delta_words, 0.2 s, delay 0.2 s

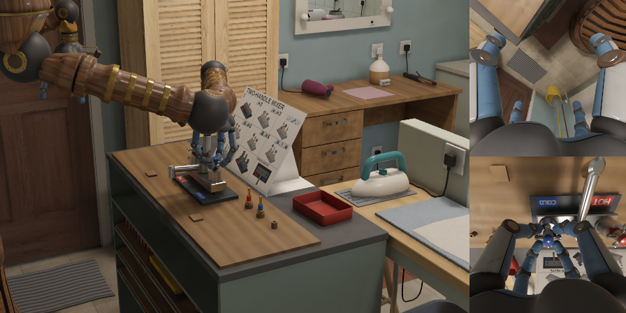R -69 745 1971, 0 100 0, 33 0 94, 36, tips 0 -28 179, 28 0 179, 0 27 179, -28 0 179. L -577 601 2294, 0 100 0, 43 0 -90, 195, tips 0 110 179, 110 0 179, 0 -110 179, -110 0 179. Base. Camera 884, 0 35 94, 100 1 0

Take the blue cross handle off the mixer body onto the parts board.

R down 6 tipaway 0 close 2t500503500i498500500m500498500r502500500 L right 0 tipaway 0 B500500500
